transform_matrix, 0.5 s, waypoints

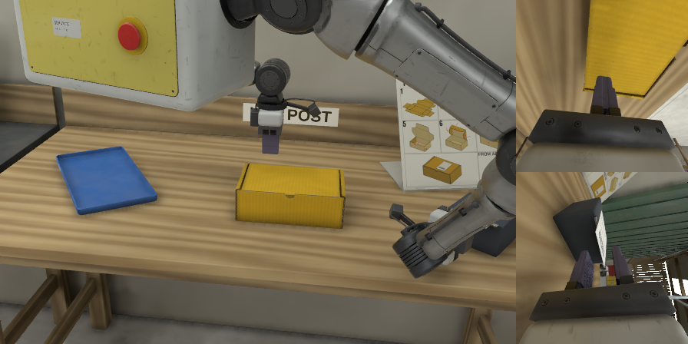R 407 -456 79, 95 -29 -7, 7 -2 100, 32. L 455 -3 137, 0 0 -100, -93 -36 0, 0. Base. Camera -630 -515 608, 82 41 -41, 46 -89 2
right matrix: 0.289 0.066 0.955 0.407 0.957 -0.017 -0.289 -0.456 -0.003 0.998 -0.068 0.079; gripper: 0.032
left matrix: 0.360 -0.933 0.002 0.455 -0.933 -0.360 0.002 -0.003 -0.002 -0.003 -1.000 0.137; gripper: 0.000
base: 0.000 0.000 0.000

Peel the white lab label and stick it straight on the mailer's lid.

right matrix: 0.282 0.070 0.957 0.434 0.959 -0.018 -0.282 -0.465 -0.003 0.997 -0.072 0.075; gripper: 0.015
left matrix: 0.360 -0.933 0.001 0.455 -0.933 -0.360 0.005 -0.003 -0.004 -0.003 -1.000 0.137
base: 0.000 0.000 0.001
